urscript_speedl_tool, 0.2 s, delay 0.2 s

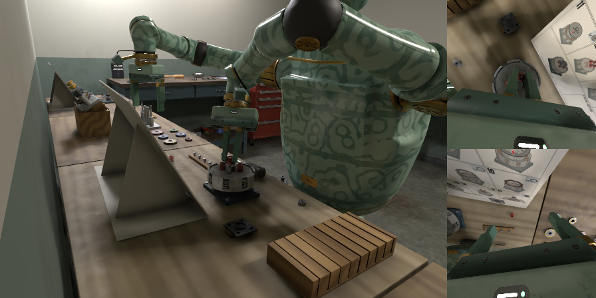R -231 153 894, -1 100 0, -79 -1 62, 110. L 21 237 663, -11 89 -45, -97 -1 23, 15. Base. Camera 342, 1 31 95, 100 -2 0

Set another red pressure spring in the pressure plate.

speedl(in_tool([0.000, 0.000, 0.000, 0.00, 0.00, 0.00]), a=5) # right
rq_move(0) # right
speedl(in_tool([-0.009, -0.001, 0.020, 0.00, 0.00, 0.00]), a=5) # left
rq_move(255) # left
set_base([0.000, 0.000, 0.00])
